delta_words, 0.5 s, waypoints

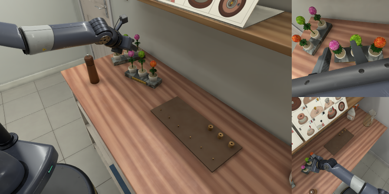R -90 385 774, 35 63 69, 89 0 -45, 45. Base. Camera 568, -3 66 75, 100 4 0

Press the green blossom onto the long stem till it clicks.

R left 42 up 22 away 44 tipaway 0 B500500500
